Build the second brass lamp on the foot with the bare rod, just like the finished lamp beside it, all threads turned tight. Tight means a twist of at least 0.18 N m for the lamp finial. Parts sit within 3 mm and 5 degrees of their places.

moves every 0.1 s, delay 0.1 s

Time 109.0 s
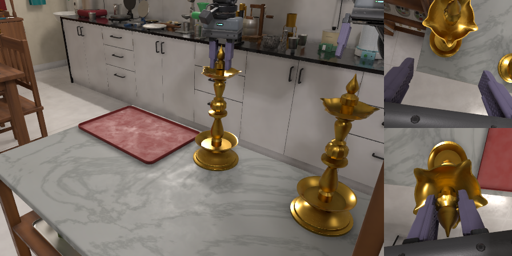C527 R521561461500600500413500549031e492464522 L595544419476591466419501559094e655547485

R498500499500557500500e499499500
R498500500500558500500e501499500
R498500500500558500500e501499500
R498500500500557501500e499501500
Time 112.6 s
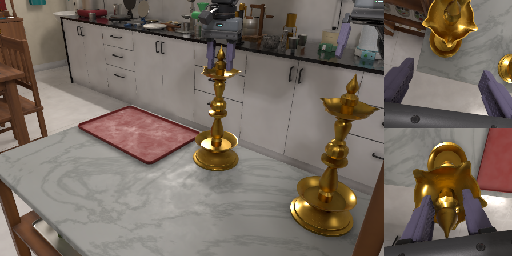C527 R521561461500600500402500518042e498450520 L595544419476591466419500559094e655547485

R500500500500444500500e501498500
R500500500500444500500e501498500
R500500500500444500500e499502500
R500500500500444500500e499501500
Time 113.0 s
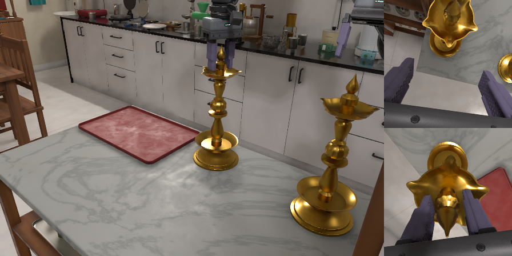C527 R521561460500600500416500446042e499450520 L595544419476591466419501559094e655547485

R500500500500445500500e501500499
R500500500500450500500e501501499
R500500500500458500460
R500500500500476500460
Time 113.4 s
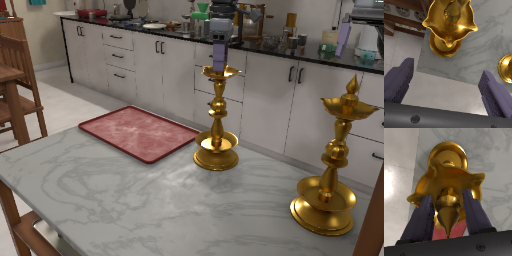C527 R521561460500600500483500402042e499450520 L595544419476591466419501559094e655547486

R500500500500492500460
hold
R500500500500500500463
hold
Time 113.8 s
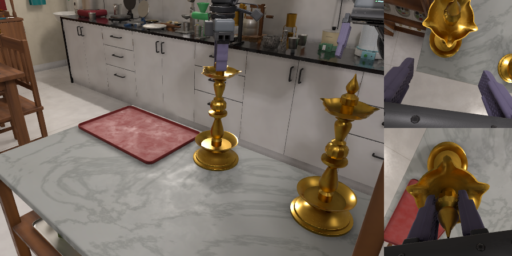C527 R521561460500600500505500400030e500449519 L595544419476591466419501559094e655547485

hold
hold
R500500501501523500500
R500500501501546500500
R500500500500553500500
